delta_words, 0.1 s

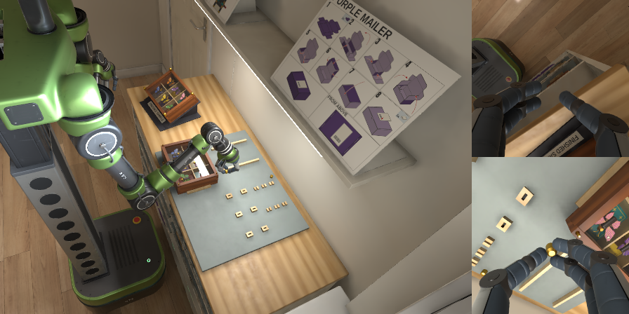R 82 1064 859, 4 99 13, -96 0 29, 4, tips 0 -13 145, 12 11 147, -12 6 146. L -528 1075 1345, 0 100 0, 34 0 94, 22, tips 0 20 145, 12 -19 146, -12 -19 147. Base. Camera 1982, 8 75 66, 99 -11 0

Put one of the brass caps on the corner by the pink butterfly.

R left 44 up 4 away 4 ccw 1 close 4t500502500i500496499m500499500 L right 0 close 1t500500500i500500500m500501500 B500500500
